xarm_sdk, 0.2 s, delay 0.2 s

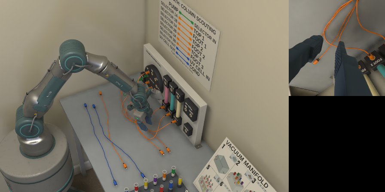R 558 -215 109, 24 -2 -97, 91 35 22, 30. Base. Camera -201 -1169 1451, 44 58 -69, 79 -61 0
arm.set_servo_cartesian([557.7, -215.2, 108.6, 167.1, 5.8, 109.4])
arm.set_gripper_position(279)
base.move(0.0, 0.0, 0.0)

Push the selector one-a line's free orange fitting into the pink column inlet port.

arm.set_servo_cartesian([543.7, -299.4, 75.0, 162.2, 2.7, 92.4])
base.move(-0.1, 0.0, 0.0)
